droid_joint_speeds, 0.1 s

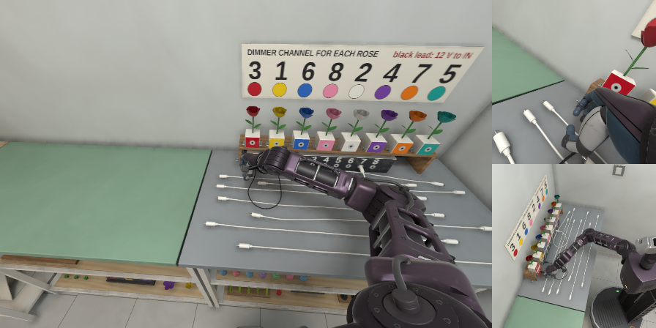R joints 44 56 -51 106 39 -53 63, 561 -208 63, 18 31 -93, 98 -17 14, 9, tips 15 24 90, 15 55 92, 5 36 62, -8 34 55, -18 33 50. Torso joints 636. Base. Camera 127 -35 543, 67 -29 -68, -39 -92 0

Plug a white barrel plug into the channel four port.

[-0.06, -0.43, 0.11, -0.43, -0.16, -0.03, 0.49, 0.89, 0.000, 0.000, 0.000, 0.000, 0.000, 0.000, 0.000, 0.000, 0.000, 0.000, 0.000, 0.000, 0.000, 0.000, 0.000, 0.000, 0.000, 0.000, 0.00]
